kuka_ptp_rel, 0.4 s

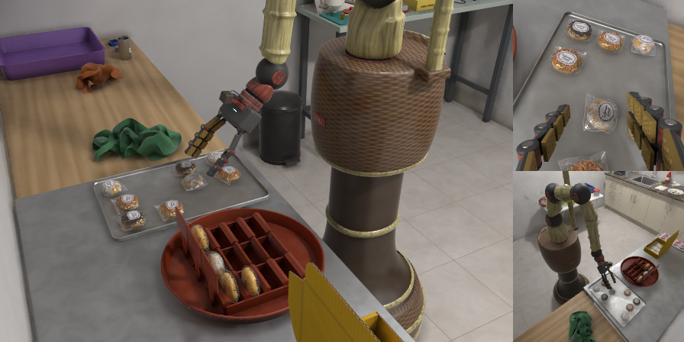R joints -16 20 48 103 20 -36 156, 613 114 85, 69 -1 -72, 23 -94 23, 73. Torso joints 342. Base. Camera 981 1226 778, -36 -77 -53, -90 43 -1

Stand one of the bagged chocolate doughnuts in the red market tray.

PTP_REL {A1 0.49, A2 0.63, A3 1.21, A4 -0.98, A5 0.34, A6 -1.09, A7 6.18}
